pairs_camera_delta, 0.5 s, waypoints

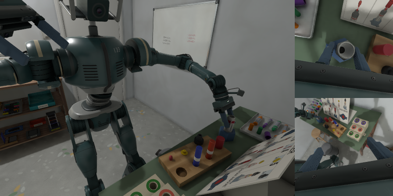R -223 -106 323, 72 64 26, -17 53 -83, 110. L 398 121 720, 30 95 -1, -80 24 -55, 47. Base. Camera 496, 2 -90 -43

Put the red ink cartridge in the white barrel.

R: position x=+0 y=+0 z=+0 | L: position x=+0 y=-34 z=-16 | base forward=+0 left=+0 turn_left=+0.0
